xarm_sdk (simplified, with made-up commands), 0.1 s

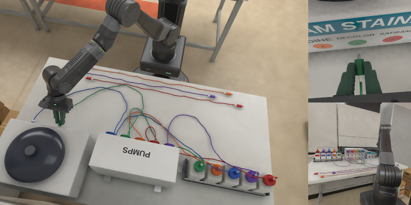R 677 -375 59, 49 0 -87, 0 -100 0, 14. Base. Camera 967 61 972, -46 -4 -89, -20 98 6
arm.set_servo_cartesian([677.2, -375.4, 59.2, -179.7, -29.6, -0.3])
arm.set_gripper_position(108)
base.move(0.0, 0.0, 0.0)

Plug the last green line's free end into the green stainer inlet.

arm.set_servo_cartesian([681.4, -375.5, 55.5, -179.7, -29.5, 0.1])
arm.set_gripper_position(0)
